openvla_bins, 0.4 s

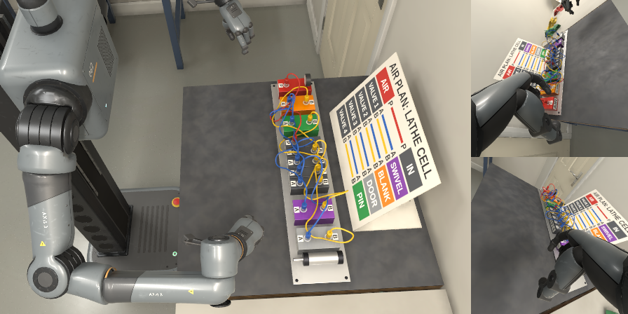R 19 216 1067, 5 53 85, 54 -73 42, 39, tips 17 8 115, 27 84 117, 6 44 75, -13 40 66. L 13 -356 1348, 17 49 86, -58 -65 49, 39, tips 17 -8 116, 27 -84 117, 6 -44 75, -13 -40 67. Base. Camera 1137, -5 -54 -84

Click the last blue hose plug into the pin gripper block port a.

128 128 128 128 128 128 106 128 128 128 128 128 128 128 128 128 128 128 128 116 114 183 120 109 137 104 128 128 128 128 128 128 128 128 128 128 128 128 128 128 128
